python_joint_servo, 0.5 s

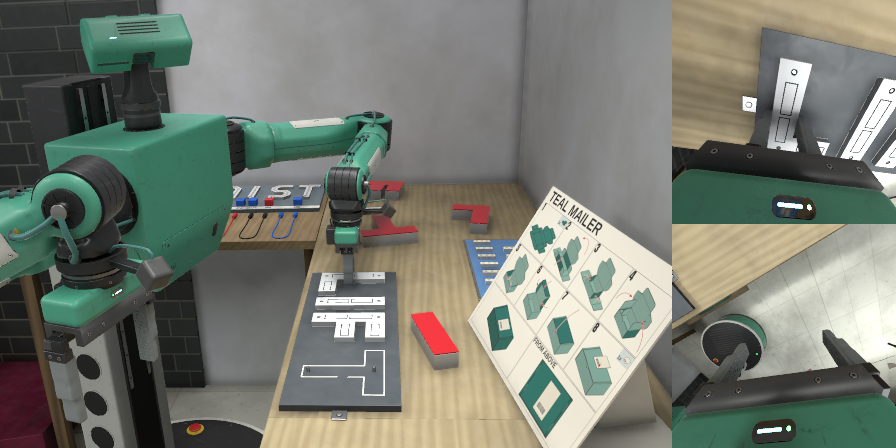R joints -24 88 50 109 97 -116 19, 405 -563 222, 0 0 -100, 0 -100 0, 110. L joints 87 49 -95 133 84 -86 101, 408 172 25, 0 0 -100, 29 -96 0, 35. Torso joints 516. Base. Camera 862 -1034 606, -35 87 -34, 93 35 -4
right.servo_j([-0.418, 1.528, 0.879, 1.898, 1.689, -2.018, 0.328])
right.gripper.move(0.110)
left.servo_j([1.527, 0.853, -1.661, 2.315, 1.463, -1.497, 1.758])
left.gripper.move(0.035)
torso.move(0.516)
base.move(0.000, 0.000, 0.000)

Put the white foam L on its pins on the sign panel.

left.servo_j([1.528, 0.853, -1.662, 2.315, 1.459, -1.498, 1.759])
left.gripper.move(0.047)
